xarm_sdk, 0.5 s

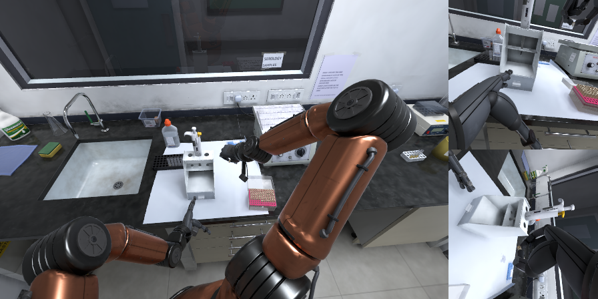R 353 -478 232, 15 -37 -92, 97 22 7, 0, tips 15 31 90, 16 47 92, 5 37 57, -9 35 50. L 325 -295 80, -34 -78 -53, -92 40 0, 81, tips -3 22 95, 23 -124 78, 3 -129 86, -14 -117 87. Camera 34 -62 813, 46 -54 -70, -76 -65 0
right.set_servo_cartesian([353.3, -477.7, 232.0, 175.5, 23.0, 101.0])
right.set_gripper_position(0)
right.move_thumb(14.6, 31.2, 90.0)
right.move_index(16.2, 46.7, 91.9)
right.move_middle(5.3, 37.3, 56.9)
right.move_ring(-8.8, 34.9, 49.8)
left.set_servo_cartesian([325.1, -295.1, 80.2, 179.6, -58.0, -113.4])
left.set_gripper_position(850)
left.move_thumb(-2.9, 22.5, 95.0)
left.move_index(23.0, -123.6, 77.7)
left.move_middle(3.2, -128.5, 85.8)
left.move_ring(-14.1, -116.9, 86.5)

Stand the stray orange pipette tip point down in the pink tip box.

right.set_servo_cartesian([334.2, -478.3, 214.0, 162.2, 14.1, 81.5])
right.move_thumb(14.6, 33.7, 89.0)
right.move_index(15.7, 44.1, 90.1)
right.move_middle(5.3, 37.3, 57.0)
right.move_ring(-8.8, 34.9, 49.9)
left.set_servo_cartesian([324.6, -295.5, 80.6, 179.6, -58.0, -113.4])
left.move_thumb(-3.0, 23.4, 94.5)
left.move_index(22.9, -123.0, 77.5)
left.move_middle(3.2, -127.9, 86.6)
left.move_ring(-14.0, -117.0, 86.5)
